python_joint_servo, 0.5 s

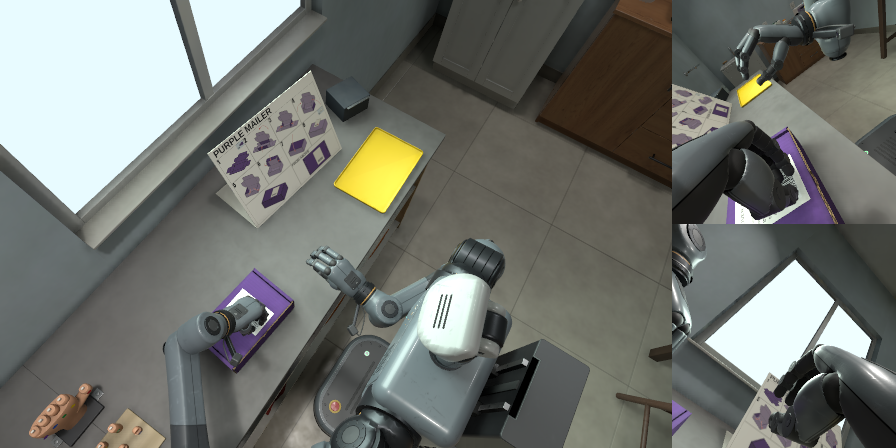R joints -12 40 -58 133 -87 -68 90, 396 -89 178, 86 -9 -51, 50 -4 86, 17, tips 17 30 123, 25 64 125, 6 64 124, -14 64 121. L joints 46 67 -55 101 -69 65 119, 445 114 106, -9 1 -100, 7 100 1, 11, tips 17 -33 123, 25 -60 125, 6 -61 125, -14 -61 121. Torso joints 614. Camera 189 248 1232, 19 -40 -90, -83 -55 6
right.servo_j([-0.216, 0.690, -1.018, 2.318, -1.522, -1.188, 1.570])
right.gripper.move(0.017)
right.move_thumb(0.017, 0.030, 0.123)
right.move_index(0.025, 0.064, 0.125)
right.move_middle(0.006, 0.064, 0.124)
right.move_ring(-0.014, 0.064, 0.121)
left.servo_j([0.799, 1.171, -0.964, 1.763, -1.206, 1.142, 2.075])
left.gripper.move(0.011)
left.move_thumb(0.017, -0.033, 0.123)
left.move_index(0.025, -0.060, 0.125)
left.move_middle(0.006, -0.061, 0.125)
left.move_ring(-0.014, -0.061, 0.121)
torso.move(0.614)

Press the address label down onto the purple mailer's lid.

right.servo_j([-0.229, 0.755, -1.004, 2.350, -1.510, -1.197, 1.600])
right.gripper.move(0.063)
right.move_thumb(0.017, 0.004, 0.124)
right.move_index(0.028, 0.088, 0.125)
right.move_middle(0.006, 0.088, 0.124)
right.move_ring(-0.016, 0.085, 0.122)
left.servo_j([0.817, 1.248, -0.906, 1.775, -1.130, 1.213, 2.056])
left.gripper.move(0.055)
left.move_thumb(0.017, -0.008, 0.124)
left.move_index(0.027, -0.086, 0.125)
left.move_middle(0.006, -0.084, 0.124)
left.move_ring(-0.015, -0.082, 0.122)
torso.move(0.615)
